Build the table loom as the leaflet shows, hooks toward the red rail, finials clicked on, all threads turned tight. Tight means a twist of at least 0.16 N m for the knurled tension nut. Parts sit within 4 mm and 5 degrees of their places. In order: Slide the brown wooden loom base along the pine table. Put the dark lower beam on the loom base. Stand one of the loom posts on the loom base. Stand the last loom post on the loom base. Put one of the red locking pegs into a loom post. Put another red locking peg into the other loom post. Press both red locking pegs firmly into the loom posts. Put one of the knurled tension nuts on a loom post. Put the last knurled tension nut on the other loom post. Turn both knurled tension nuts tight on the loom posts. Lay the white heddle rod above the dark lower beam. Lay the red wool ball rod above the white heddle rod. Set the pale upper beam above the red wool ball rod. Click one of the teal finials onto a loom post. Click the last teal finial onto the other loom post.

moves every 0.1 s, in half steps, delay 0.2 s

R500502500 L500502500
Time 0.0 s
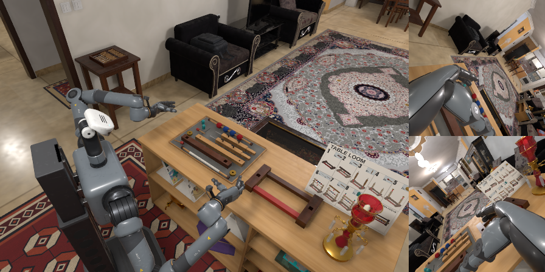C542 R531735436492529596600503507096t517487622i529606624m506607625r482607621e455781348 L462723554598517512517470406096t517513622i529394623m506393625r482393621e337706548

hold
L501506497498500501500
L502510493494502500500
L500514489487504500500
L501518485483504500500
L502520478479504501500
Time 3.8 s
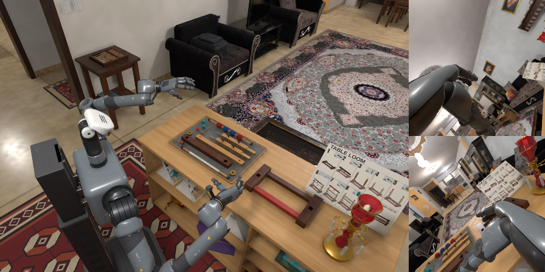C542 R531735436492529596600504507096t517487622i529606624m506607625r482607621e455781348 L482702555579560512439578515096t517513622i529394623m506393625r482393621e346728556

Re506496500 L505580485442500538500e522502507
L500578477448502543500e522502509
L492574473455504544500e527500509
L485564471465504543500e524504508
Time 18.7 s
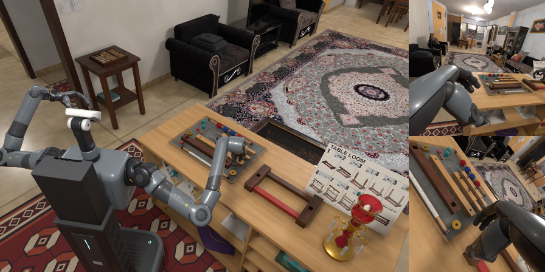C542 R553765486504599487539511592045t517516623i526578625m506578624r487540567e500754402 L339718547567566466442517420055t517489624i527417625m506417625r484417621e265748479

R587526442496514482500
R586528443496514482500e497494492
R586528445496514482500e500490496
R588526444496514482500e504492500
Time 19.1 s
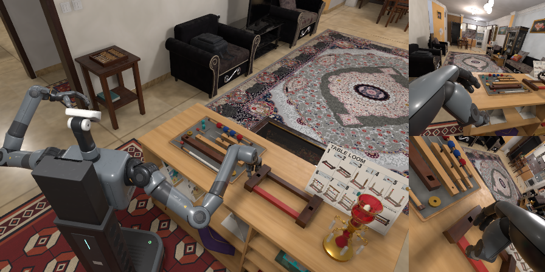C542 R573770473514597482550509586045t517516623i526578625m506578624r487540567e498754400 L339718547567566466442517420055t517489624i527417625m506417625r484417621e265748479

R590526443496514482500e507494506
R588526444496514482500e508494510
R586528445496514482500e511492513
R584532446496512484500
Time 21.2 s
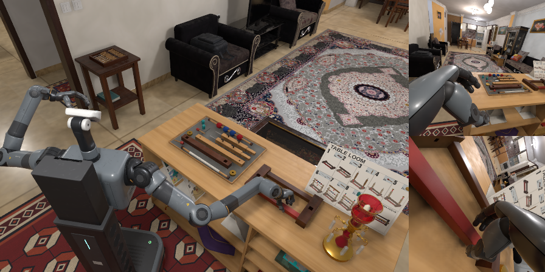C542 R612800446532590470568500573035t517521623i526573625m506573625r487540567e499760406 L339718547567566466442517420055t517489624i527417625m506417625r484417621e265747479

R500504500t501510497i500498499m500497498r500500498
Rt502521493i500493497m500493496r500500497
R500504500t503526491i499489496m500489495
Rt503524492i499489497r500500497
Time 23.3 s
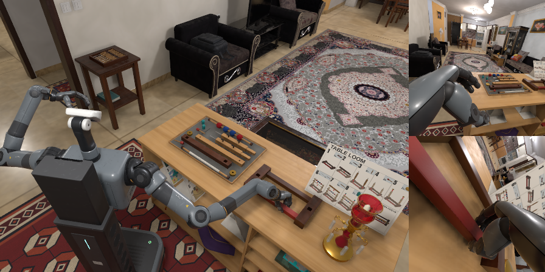C542 R608802445529590467575500566024t516527623i525567624m506568624r487542556e496763404 L339718547567566466442517420055t517489624i527417625m506417625r484417621e265747479

R467500486498526501500t506526491i499488497r500501500
R467500486499526503500
R466500489501524502500e489506487
R466500489500522500500
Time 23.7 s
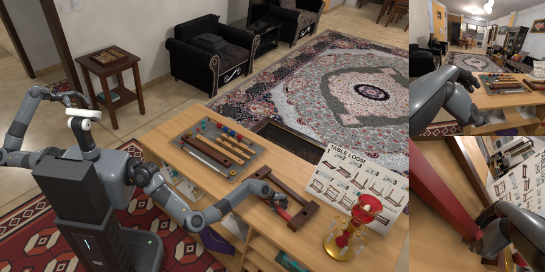C542 R601802442523590462586500552024t515527623i525567624m506568624r486542556e492767402 L339718547567566466442517420055t517489624i527417625m506417625r484417621e265747479

R466500489500522500500
R469500490500524500500
R473500491498520501500
R481500494498516501500t508527491
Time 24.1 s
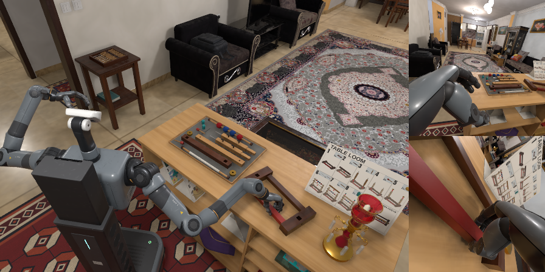C542 R593802439517590460593499537024t515526623i525566624m506568624r486543556e488770399 L339718547567566466442517420055t517489624i527417625m506417625r484417621e265748479

R490500497
hold
hold
hold
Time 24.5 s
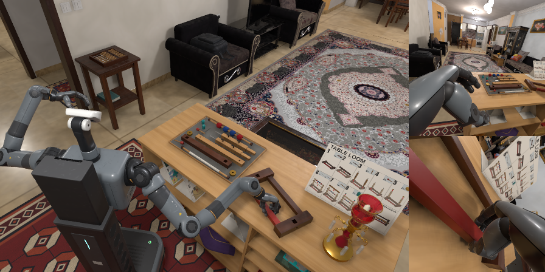C542 R590802438513590458596500529024t515526623i525566624m506568624r486543556e487771399 L339718547567566466442517420055t517489624i527417625m506417625r484417621e265748479

hold
R499500498t509528490
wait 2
R500498500500510500500
R500498500500516500500
R500500500500518500500
R501500502500518500500
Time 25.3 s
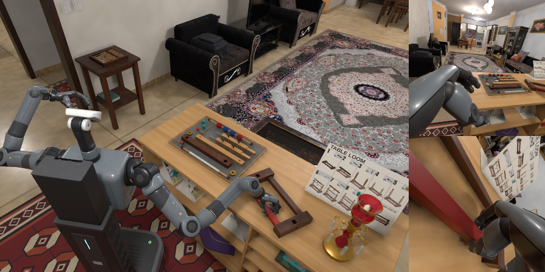C542 R590802438511590457597500525024t515526623i525565624m506568624r486543556e488771400 L339718547567566466442517420055t517489624i527417625m506417625r484417621e265748479

R500500500500514500500
Rt510529490i499491497
hold
hold
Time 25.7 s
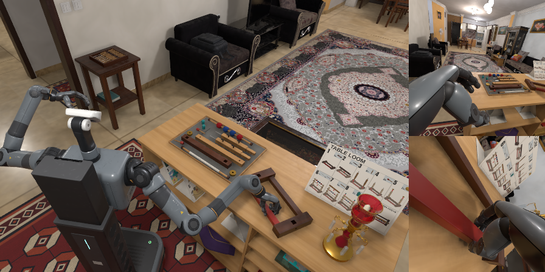C542 R590802438508590457598500518025t515525623i525565624m506568624r486543556e489771402 L339718547567566466442517420055t517489624i527417625m506417625r484417621e265748479

R502500495
R507500489500506500500
R508500486500508500500
R508500486
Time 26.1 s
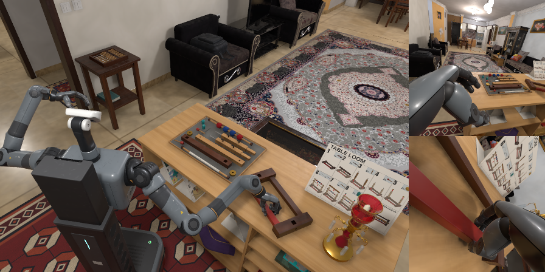C542 R590802438507590457599500517025t516525623i525565624m506568624r486543556e489771402 L339718547567566466442517420055t517489624i527417625m506417625r484417621e265748479

R505500490
hold
Rt510529489
R501500497500504500500
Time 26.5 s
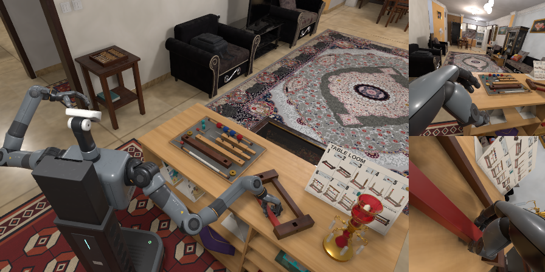C542 R591802436507590457599500516025t516525623i525565624m506568624r486543556e490771402 L339718547567566466442517420055t517489624i527417625m506417625r484417621e265748479

hold
R500500500t507522493i499493498m500490496
Rt502508498i500498499m500496499
R500498500t500499500i500501500m500501500
Rt500499500i500501500m500501500
Rt500499500i500502500m500502500
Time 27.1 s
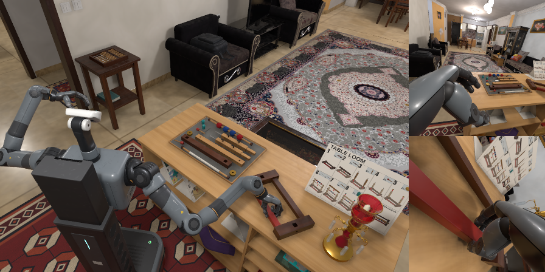C542 R591802435506590457599501515026t517524623i525566624m506569624r486543556e490771402 L339718547567566466442517420055t517489624i527417625m506417625r484417621e265748479

Rt500498500i500502500m500502500
Rt500494500i501506501m500505500r500499502
Rt500491500i501510501m500509500r500499505
Rt500494500i501508501m500506500r500497506
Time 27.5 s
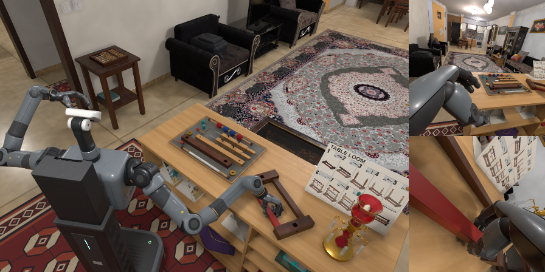C542 R591801435506590456599500514031t517522624i525568624m506572624r486543556e490771403 L339718547567566466442517420055t517489624i527417625m506417625r484417621e265748479

R499502503r500498506
Ri500502500r500499505
R500488500r500500504
R499462498
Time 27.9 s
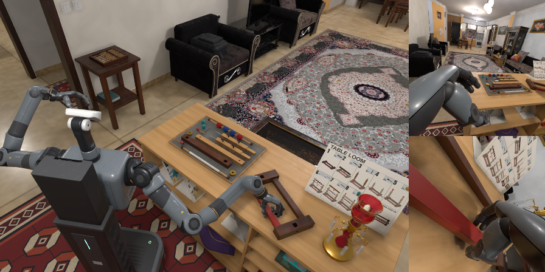C542 R591801436506590456599500514046t516515624i526577625m506579624r487540563e490771403 L339718547567566466442517420055t517489624i527417625m506417625r484417621e265748479

R491446510503498501500t500499500i500502500m500501500
R477446530506494504500
R462460552511492507500e505494502
R448478572516488509500e500504506
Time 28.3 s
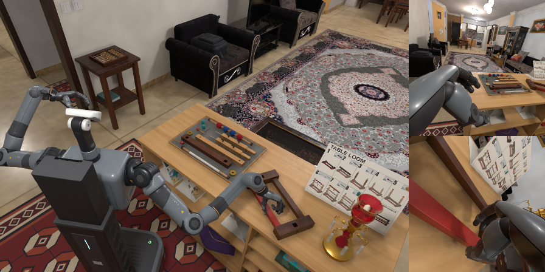C542 R590793437506591458599501515048t516515624i526579625m506579624r487540566e491769402 L339718547567566466442517420055t517489624i527417625m506417625r484417621e265748479

R439490582517486511500e496514512
R437494585517486511500e498516518
R438494587519486510500
R438496587519486510500
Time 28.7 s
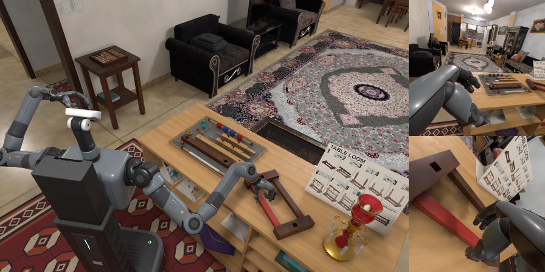C542 R578787454504595469597504525049t516514624i527579625m506579624r487540566e490772405 L339718547567566466442517420055t517489624i527417625m506417625r484417621e265748479

R436496587519486510500
R437494585519486512500
R437496585517486513500
R437496585517484511500
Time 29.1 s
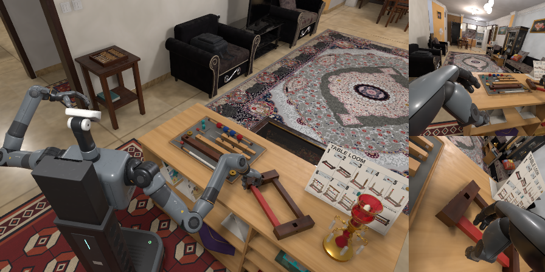C542 R564786474500599483593507536049t516514624i527579625m506579624r487540566e489777410 L339718547567566466442517420055t517489624i527417625m506417625r484417621e265748479

R439494584519484510500e505512532
R437494585519486510500e506510534
R439494584519486510500
R439496584519486512500
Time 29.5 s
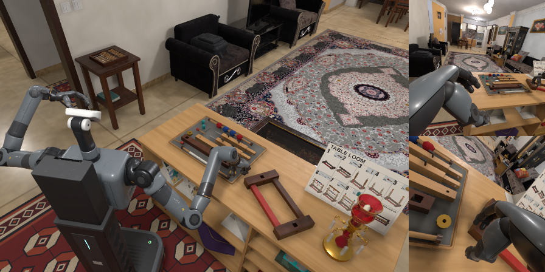C542 R550784493493600496588508548049t516514624i527579625m506579624r487540566e490780417 L339718547567566466442517420055t517489624i527417625m506417625r484417621e265748479

R438496587519486512500
R439496584519486510500
R439494584519486510500
R438494587519484510500
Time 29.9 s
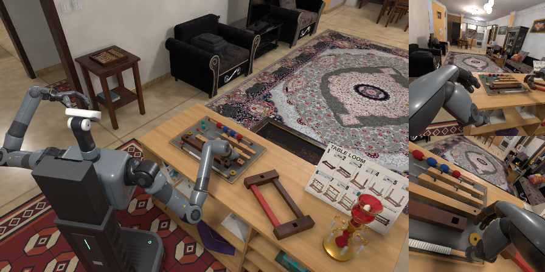C542 R536782513485598508581508558049t516514624i527579625m506579624r487540566e489784426 L339718547567566466442517420055t517489624i527417625m506417625r484417621e265748479

R439496584519484510500
R439496584519486510500
R439498584519486510500
R441502583519486510500
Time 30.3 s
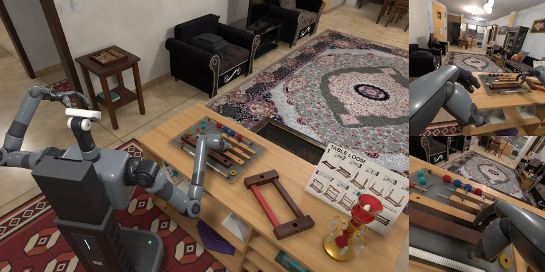C542 R522781532476595519573505568049t516514624i527579625m506579624r487540566e488786437 L339718547567566466442517420055t517489624i527417625m506417625r484417621e265748479

R453520569515488507500
R469546543510492505500
R484550521
R494528507503500501500
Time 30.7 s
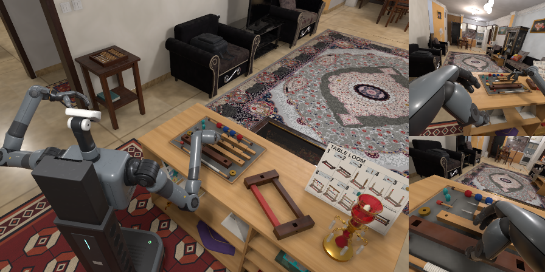C542 R510783549468591527566501575049t516514624i527579625m506579624r487540566e484789443 L339718547567566466442517420055t517489624i527417625m506417625r484417621e265748479

hold
hold
hold
hold
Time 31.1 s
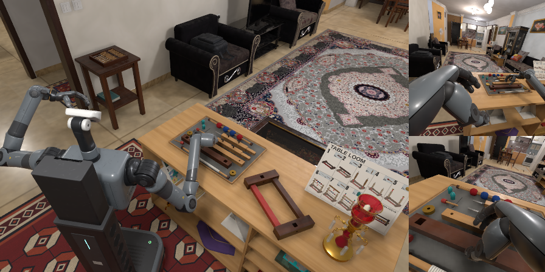C542 R509788550467590529566500575049t516514624i527579625m506579624r487540566e482790443 L339718547567566466442517420055t517489624i527417625m506417625r484417621e265748479

hold
R502504499
hold
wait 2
R498520501
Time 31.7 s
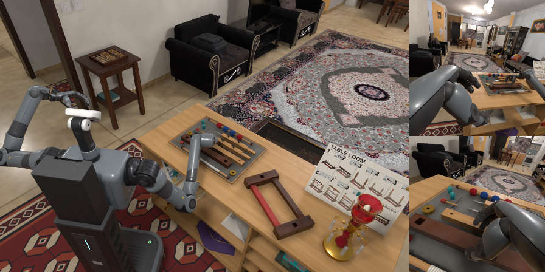C542 R509788550467590529566500575049t516514624i527579625m506579624r487540566e482790442 L339718547567566466442517420055t517489624i527417625m506417625r484417621e265748479

R499538503
R499542503
R498538501
R497530497
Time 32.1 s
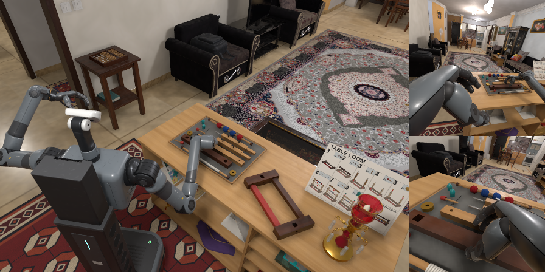C542 R509794551467590529566500575049t516514624i527579625m506579624r487540566e480791441 L339718547567566466442517420055t517489624i527417625m506417625r484417621e265748479

R495522493
R495518493
R496518495t500503500i500497500m500497500
Rt500509500i500499500m500499500
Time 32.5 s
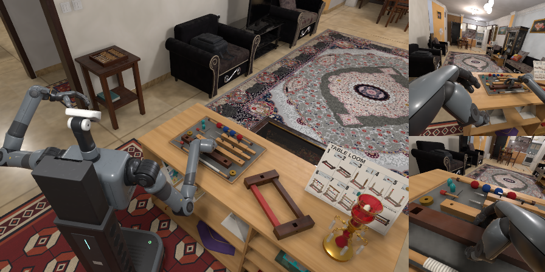C542 R508799550467590529566500575049t516514624i527580625m506580624r487540566e478793439 L339718547567566466442517420055t517489624i527417625m506417625r484417621e265748479

R500506500t501503500
R501504502t501510499i500495500m500495499r500500499
Rt502517496i499490499m500490498r500500497
Rt502525493i499486497m500487496
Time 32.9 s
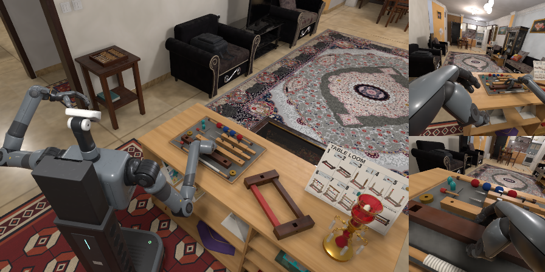C542 R508800550467590529566500575042t517520624i526579625m506579624r487540566e478793438 L339718547567566466442517420055t517489624i527417625m506417625r484417621e265748479

Rm500489497r500500497
Rt502525492i499485497m500485496r500500497
Rt502524493
R500498500r500500497
R500478500r500500497
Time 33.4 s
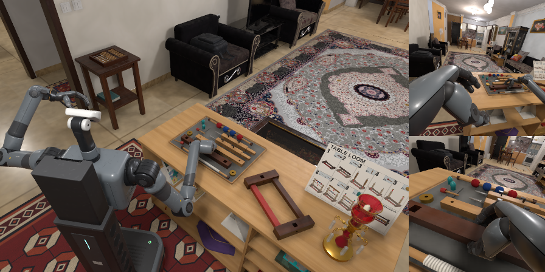C542 R508800550467590528566500575034t517525623i526575624m506575624r487540562e478793438 L339718547567566466442517420055t517489624i527417625m506417625r484417621e265748479

R503452497
R517436483500502500500t503525492r500501497
R534436466500506500500
R551444447500508500500
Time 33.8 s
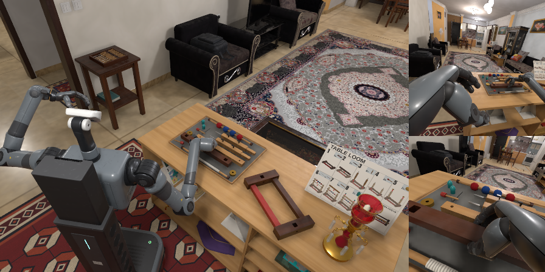C542 R510792548467590529566500575034t516524623i526575624m506575624r487540559e481791440 L339718548567566466442517420055t517489624i527417625m506417625r484417621e265748479

R565456433500510500500r500501499
R573464426500510500500
R575470426500510500500
R573472426500512500500
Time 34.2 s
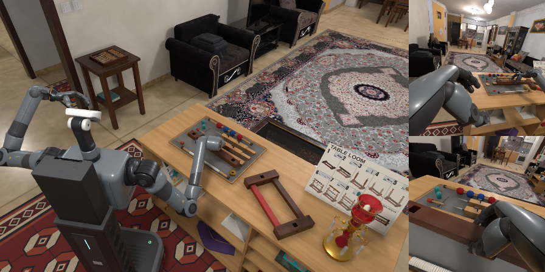C542 R523781535469590531572500570034t516524623i526575624m506575624r487542557e484789434 L339718547567566466442517420055t517489624i527417625m506417625r484417621e265748479

R573474426500512500500
R574478424499512498500
R574482424499512498500
R574484424500512500500
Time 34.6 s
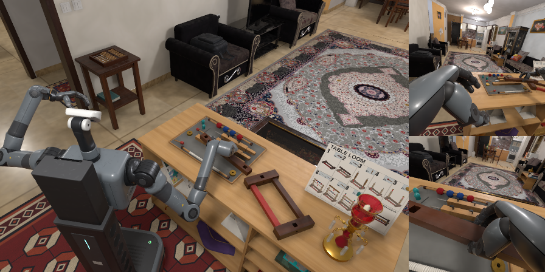C542 R540776518472590534578500563034t516524623i526575624m506575624r487542557e487786429 L339718547567566466442517420055t517489624i527417625m506417625r484417621e265748479

R575484426500510500500
R576486423499512498500
R578490422499512498500
R576492423500512500500
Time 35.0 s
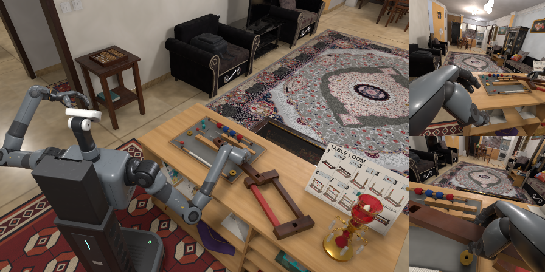C542 R557772501475590536583500556034t516524623i526574624m506575624r487542557e490783424 L339718547567566466442517420055t517489624i527417625m506417625r484417621e265748479

R576494423500512500500t504526492r500501500
R574498424499512498500
R574500424499512498500
R576502423500512500500
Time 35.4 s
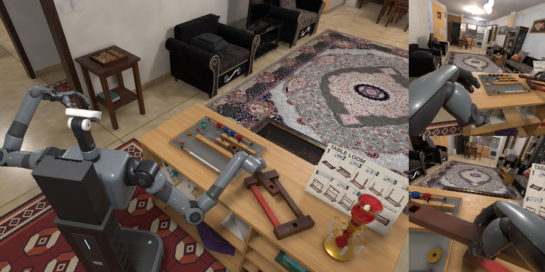C542 R574771484478590538587500549034t517524623i526575624m506575624r486543557e494778421 L339718547567566466442517420055t517489624i527417625m506417625r484417621e265748479

R576504423500512500500
R576510423499512498500
R572516424499512498500
R565526433499512498500
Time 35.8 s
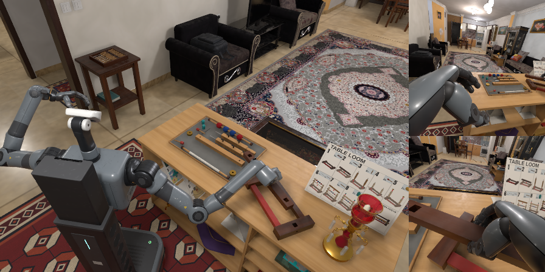C542 R591773467481589540591501541034t517524623i526575624m506575624r486543557e499770419 L339718547567566466442517420055t517489624i527417625m506417625r484417621e265748479

R556538443499510498500
R536552463499506498500
R515556484497504499500
R503536497
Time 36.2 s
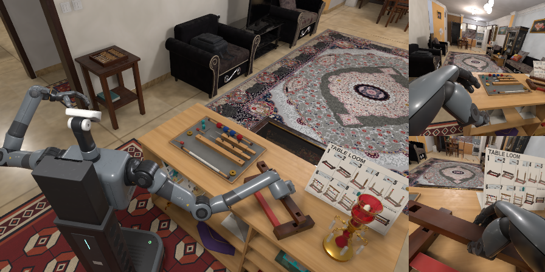C542 R602781455484589542594500535034t517524623i526575624m506575624r486543557e502765419 L339718547567566466442517420055t517489624i527417625m506417625r484417621e265748479

hold
R498500501
hold
hold
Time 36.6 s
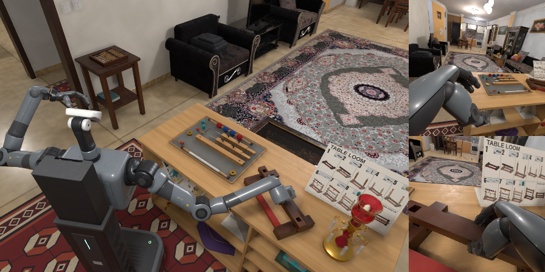C542 R603785455485590541594500534034t517524623i526575624m506575624r486543557e501766420 L339718547567566466442517420055t517489624i527417625m506417625r484417621e265748479

R496508501
R494516502
R494518502498500501500
R496516501
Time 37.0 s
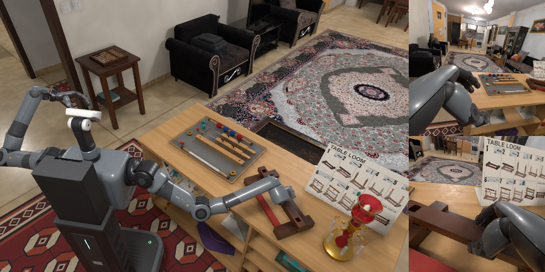C542 R602787455485590541594501534034t517524623i526575624m506575624r486543557e501768420 L339718547567566466442517420055t517489624i527417625m506417625r484417621e265748479

R497516499
R497512499501498502500
R500506500
R500502500500500500500
